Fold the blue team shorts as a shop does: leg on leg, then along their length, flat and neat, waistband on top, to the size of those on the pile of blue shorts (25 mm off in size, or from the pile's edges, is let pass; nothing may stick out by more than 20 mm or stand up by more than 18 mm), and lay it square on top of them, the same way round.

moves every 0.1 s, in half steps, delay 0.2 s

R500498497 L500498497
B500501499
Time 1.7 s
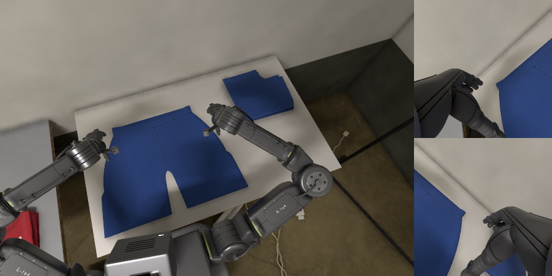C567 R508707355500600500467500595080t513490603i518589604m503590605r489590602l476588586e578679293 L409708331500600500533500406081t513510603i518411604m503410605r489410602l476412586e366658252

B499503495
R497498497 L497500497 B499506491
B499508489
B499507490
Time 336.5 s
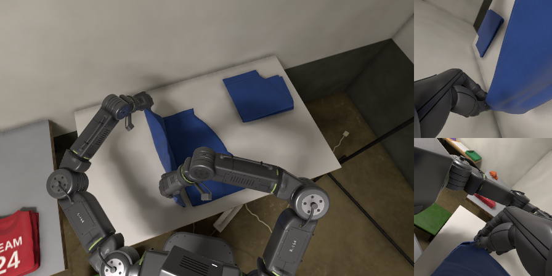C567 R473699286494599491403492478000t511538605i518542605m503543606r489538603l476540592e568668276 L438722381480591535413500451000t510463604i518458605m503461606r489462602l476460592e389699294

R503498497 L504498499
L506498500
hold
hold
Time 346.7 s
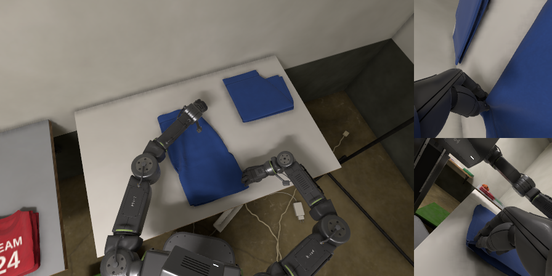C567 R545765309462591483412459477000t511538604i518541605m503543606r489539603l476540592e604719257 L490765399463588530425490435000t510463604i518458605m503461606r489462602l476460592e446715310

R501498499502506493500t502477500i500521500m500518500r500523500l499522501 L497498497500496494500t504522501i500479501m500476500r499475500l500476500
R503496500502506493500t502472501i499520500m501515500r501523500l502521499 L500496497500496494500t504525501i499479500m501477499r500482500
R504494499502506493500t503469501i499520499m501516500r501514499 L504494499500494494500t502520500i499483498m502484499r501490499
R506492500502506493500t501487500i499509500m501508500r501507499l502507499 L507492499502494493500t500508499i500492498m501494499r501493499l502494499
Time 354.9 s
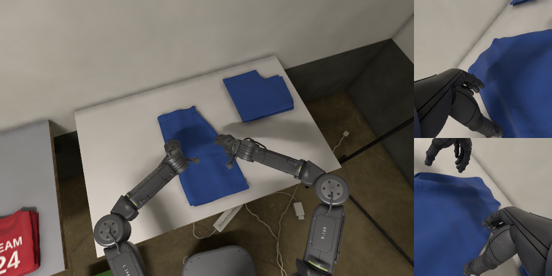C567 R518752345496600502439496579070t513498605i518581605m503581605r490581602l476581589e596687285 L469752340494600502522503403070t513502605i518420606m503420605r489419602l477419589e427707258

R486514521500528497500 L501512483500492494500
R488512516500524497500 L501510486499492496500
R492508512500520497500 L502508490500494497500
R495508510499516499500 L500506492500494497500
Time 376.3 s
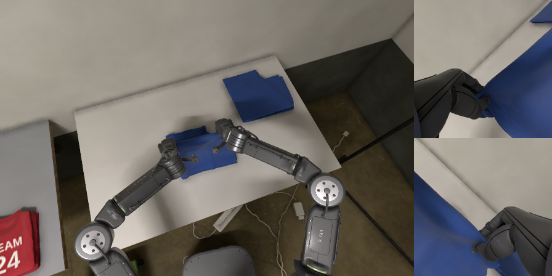C567 R515727353496599511466489594002t514526604i518542605m503540606r489540603l477540592e587677284 L468728335497599510531511406000t517457599i517444607m503450605r490456602l477454592e425681251

R500452503511500503500 L500454497512500505500e500484492
R501452501512500505500 L500454497514500504500e502484493
R500452503515500505500 L501454499515500505500
R501450504517500507500 L503452503517500507500
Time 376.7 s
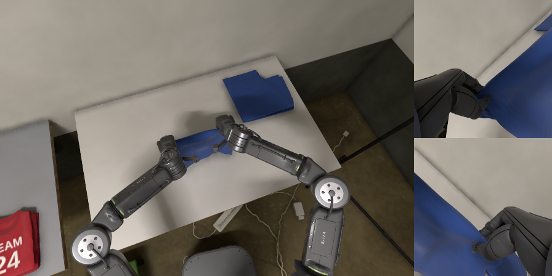C567 R515719354494598517467482593002t514526604i518542605m503540606r489540603l477540592e588674283 L468720335494598517531518407000t517457599i517444607m503450605r490456602l477454592e425677250

R500450508518500505500 L501452507518500505500
R499450511519502507500e499486493 L499452511519500507500
R499450514519500507500e499486493 L498454515519500507500
R498454515521500508500 L499458517521500508500t502474481
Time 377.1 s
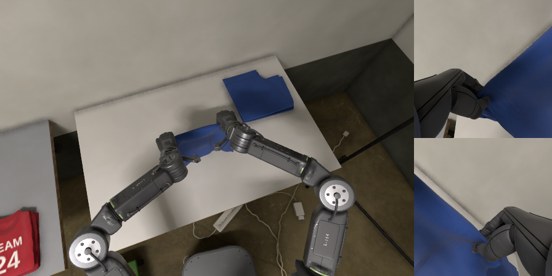C567 R514711356491596526467473591002t514527604i518542605m503540606r489540603l477540592e589671281 L468711336491596526530528409000t517457599i517444607m503450605r490456602l477454592e425674248

R500458518521500508500 L499460520522500507500
R500462521524500508500 L499466523522500507500
R499468523524500508500 L497472524522500507500r500501500
R499476523524500508500 L496478525522500507500
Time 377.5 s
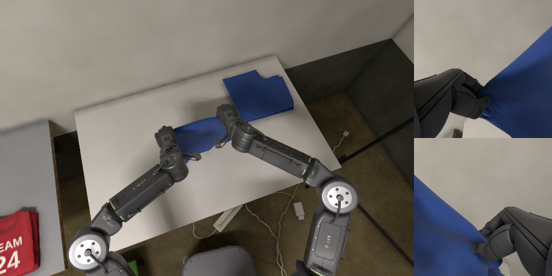C567 R514702360486591539470459586002t514527604i518542606m503540606r489540603l477540592e590669280 L468703340487591540529542414000t517457599i517444607m503450605r490456602l477454592e426673248

R497482524521500508500 L497484527522500507500
R497484527521500508500 L497486527522500507500
R496486528521500508500 L497488530522500507500e512506513
R496486531519500507500 L494490532521500505500
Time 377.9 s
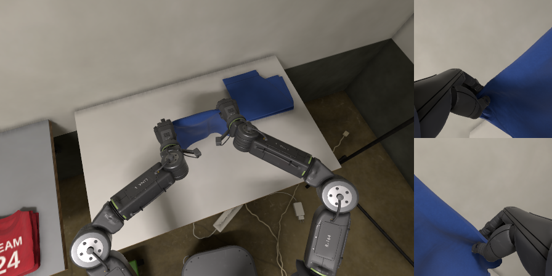C567 R513698365483585550471447580002t514527604i519542606m503540606r489540603l477540592e590671280 L467699345483585550527553419000t517457599i517444607m503450605r490457602l477454592e427673249

R495486534519500507500 L494490535519500507500
R495488537519500507500 L495492537519500507500e514524522
R495492537518500508500 L494492538519500507500e514526522
R494492535517500507500 L494494538518500505500
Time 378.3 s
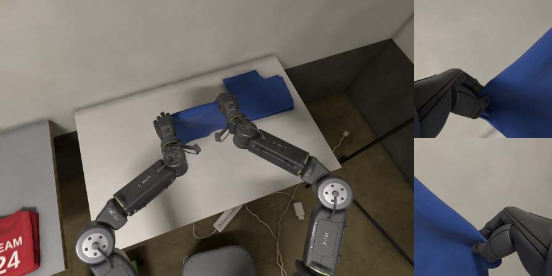C567 R512695371479578559474437573002t514527604i519542606m503540607r489540603l477540592e589674283 L466698352480577560524563427000t517457599i518444607m503450605r490457602l477454592e429675251

R494494532515500505500 L494494535515500505500
R496494531515500505500e477522513 L496496531514500504500
R496494528514500506500 L496496528514500504500
R496496525512500505500 L496496525511500503500
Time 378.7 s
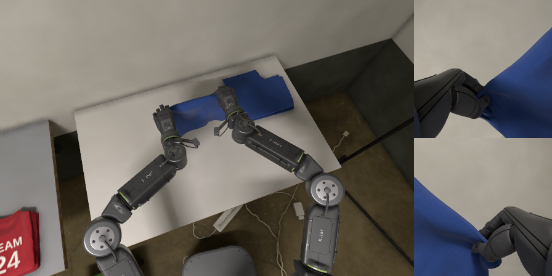C567 R511694378476571567476429566002t514527604i519542606m503540607r489540603l477540592e586679285 L465697360478570568522571434000t517456599i518444607m503450605r490457602l477454592e431678255

R498496521511500503500 L496496522511500503500
R499498517508500503500 L496496520508500503500
R498498513507500502500 L498498515507500502500
R498496510506500503500 L498498510507500502500
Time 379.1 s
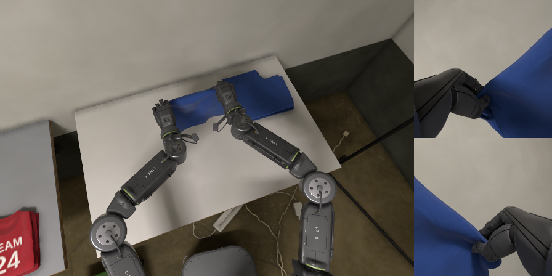C567 R510694384474565572478424561002t514527604i519542606m503540607r489540603l477540592e583682287 L464696365476565572520576439000t517456599i518444607m503450605r490457602l477454592e434681257

R498496507 L500498506
R500496503504502502500 L499498501
L500498500
hold
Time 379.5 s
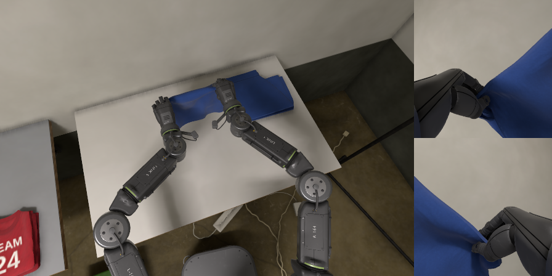C567 R510693387473562574479422558002t514527604i519542606m503540607r489540603l477540592e581685288 L463696368475561575519579442000t517456599i518444607m503450605r490457602l477454592e435683258

hold
hold
hold
hold
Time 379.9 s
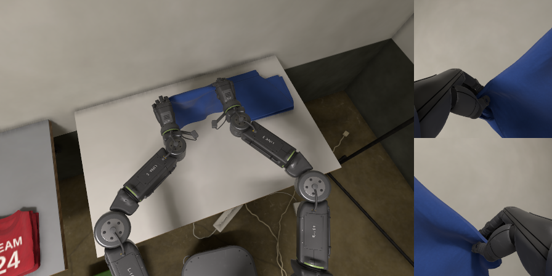C567 R510693387474561575480421558002t514527604i519542606m503540607r489540603l477540592e581685288 L463696369475561575519579442000t517456599i518444607m503450605r490457602l477454592e435683259

hold
hold
hold
hold
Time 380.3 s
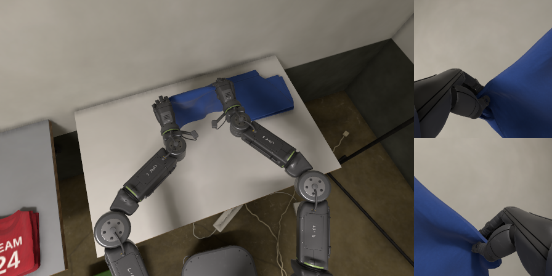C567 R510693387474561575480421558002t514527604i519542606m503540607r489540603l477540592e581685288 L463696369475561575519579442000t517456599i518444607m503450605r490457602l477454592e435683259

hold
hold
hold
hold
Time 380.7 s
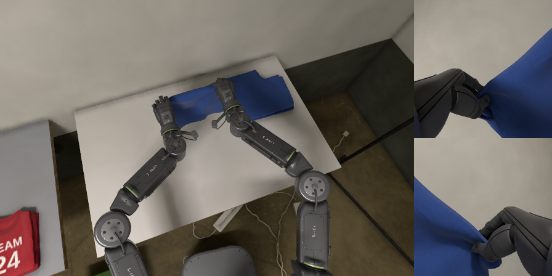C567 R510693387474561575480421558002t514527604i519542606m503540607r489540603l477540592e581685288 L463696369475561575519579442000t517456599i518444607m503450605r490457602l477454592e435683259

hold
hold
hold
hold
hold
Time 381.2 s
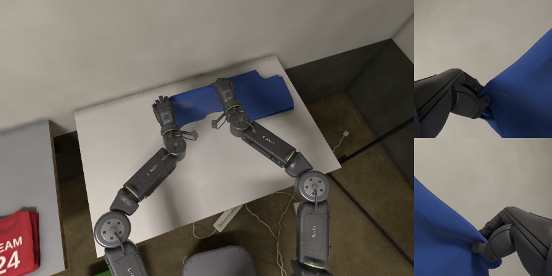C567 R510693387474561575480421558002t514527604i519542606m503540607r489540603l477540592e581685288 L463696369475561575519579442000t517456599i518444607m503450605r490457602l477454592e435683259

hold
B498492500
B495478500
R509496495 B492464500
B490453499
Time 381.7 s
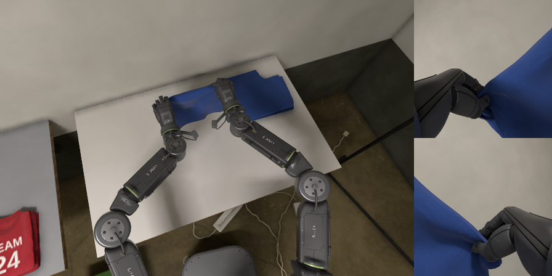C567 R510693387474561575479421558002t514527604i519542606m503540607r489540603l477540592e582685288 L463696369476561575519579442000t517456599i518444607m503450605r490457602l477454592e436683259

L511494498501498501500 B488449498
B489451499
R493498495 B491460500
L489500497 B494474500
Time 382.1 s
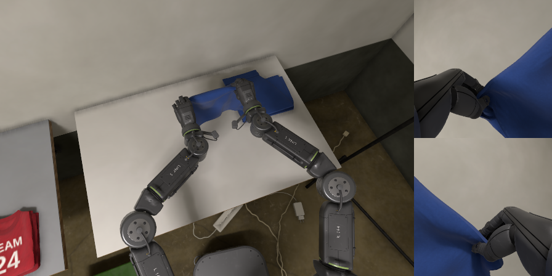C567 R531693387474561575480421558001t514527604i519542606m503540607r489540603l477540592e602685287 L485696368475561575519579442000t517456599i518444607m503450605r490457602l477454592e456683259

B498489500
B504491500
B510480500
B515464500
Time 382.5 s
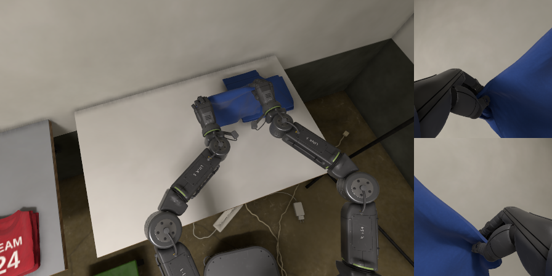C567 R544693386474561575480421558001t514527604i519542606m503540607r489540603l477540592e614685287 L498696368475561575519579442000t517456599i518444607m503450605r490457602l477454592e468683258

B518453500
B520448500
B520449500
B518455500
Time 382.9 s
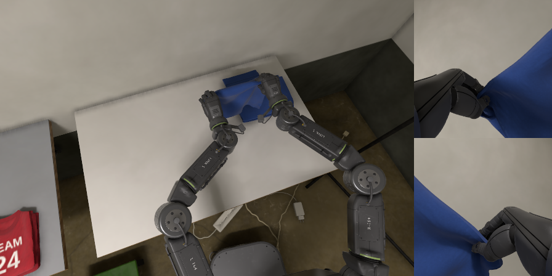C567 R555693395474561575480421558001t514527604i519542606m503540607r489540603l477540592e626686295 L508696376475561575520579442000t517456599i518444607m503450605r490457602l477454592e481683267

B514466500
B508480500
B505492501
B509495502
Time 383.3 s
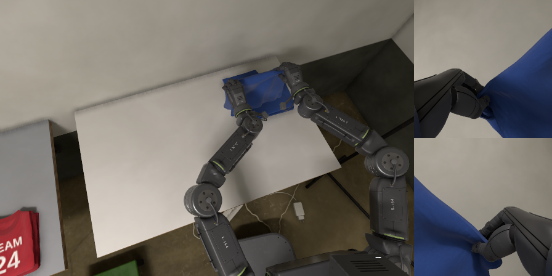C567 R574694406474561575480421558001t514527604i519542606m503540607r489540603l477540592e644685307 L527696388475561575519579442000t517456599i518444607m503450605r490457602l477454592e498683278

B519490505
B530483509
B539477511
B544474511
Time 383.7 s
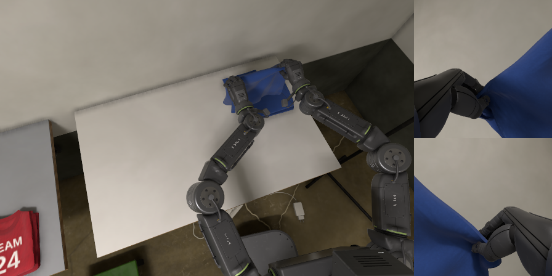C567 R573692409474561575479421557001t514527604i519542606m503540607r489540603l477540592e646685313 L527695391475561575520580443000t517456599i518444607m503450605r490457602l477454592e501683283

B545474512
B543476512
B537479510
B528484507
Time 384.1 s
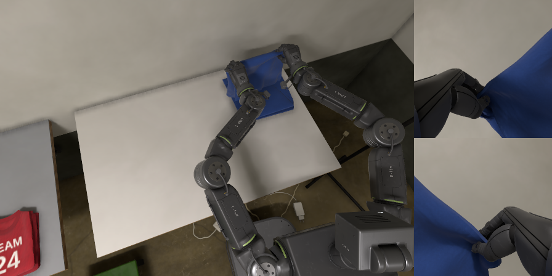C567 R574694431471561574478421557001t514527604i519542606m503540607r489540603l477540592e649686334 L529696411472561574522579443000t517456599i518444607m503450605r490457602l477454592e505683300

B517490505
hold
hold
hold
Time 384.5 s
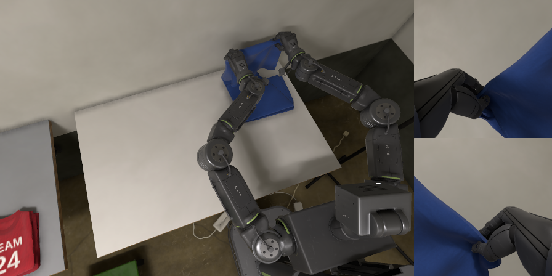C567 R574694445469561573476421557001t514527604i519542606m503540607r489540603l477540592e651685350 L528696424470561573523579443000t517456599i518444607m503450605r490457602l477454592e507683311

hold
hold
hold
hold
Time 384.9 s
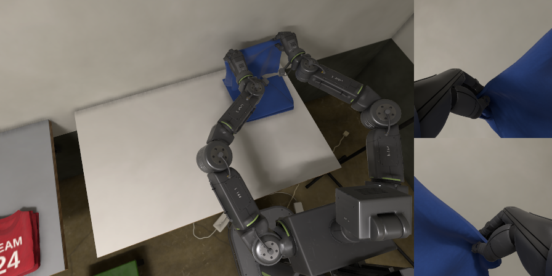C567 R573693443469561573476421556001t514527604i519542606m503540607r489540603l477540592e650685350 L528696422470561573523579444000t517456599i518444607m503450605r490457602l477454592e507683311

hold
hold
hold
hold
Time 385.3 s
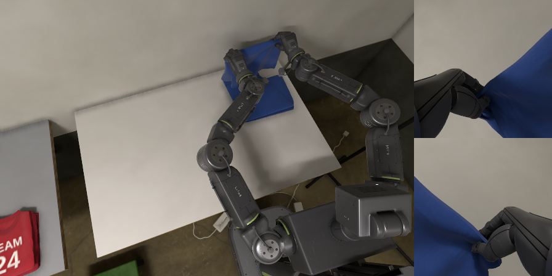C567 R573693444469561573476421556001t514527604i519542606m503540607r489540603l477540592e650685350 L528696422470561573523579444000t517456599i518444607m503450605r490457602l477454592e507683311

hold
hold
hold
hold
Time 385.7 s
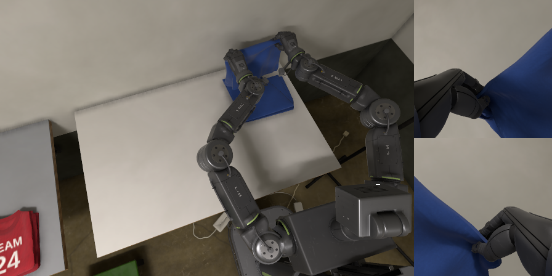C567 R573693444469561573476421556001t514527604i519542606m503540607r489540603l477540592e650685350 L528696423470561573523579444000t517456599i518444607m503450605r490457602l477454592e507683311

hold
hold
hold
hold
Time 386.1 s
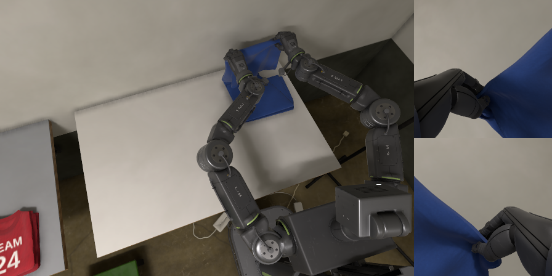C567 R573693444469561573476421556001t514527604i519542606m503540607r489540603l477540592e650685350 L528696422470561573523579444000t517456599i518444607m503450605r490457602l477454592e507683311

hold
hold
hold
hold
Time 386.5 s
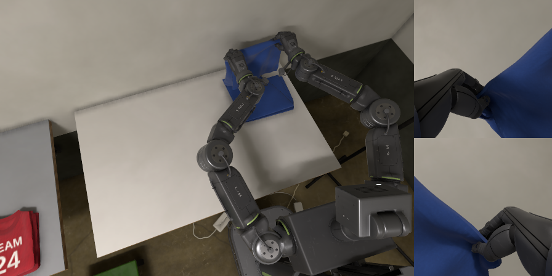C567 R573693444469561573476421556001t514527604i519542606m503540607r489540603l477540592e650685350 L528696422470561573523579444000t517456599i518444607m503450605r490457602l477454592e507683311

hold
hold
hold
hold
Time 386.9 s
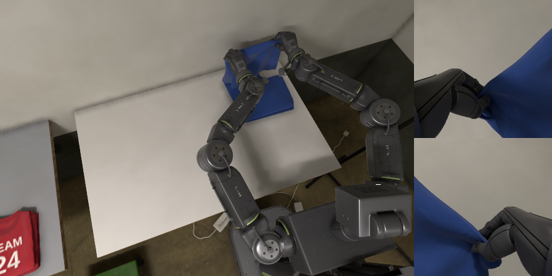C567 R573693444469561573476421556001t514527604i519542606m503540607r489540603l477540592e650685350 L528696422470561573523579444000t517456599i518444607m503450605r490457602l477454592e507683311

hold
hold
hold
hold
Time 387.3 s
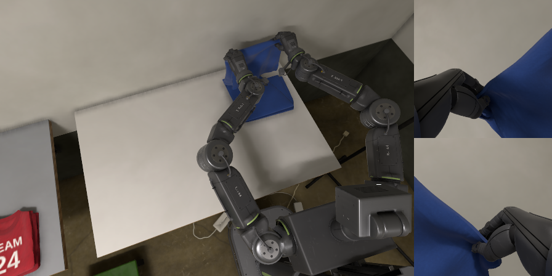C567 R573693444469561573476421556001t514527604i519542606m503540607r489540603l477540592e650685350 L528696422470561573523579444000t517456599i518444607m503450605r490457602l477454592e507683311

hold
hold
hold
hold
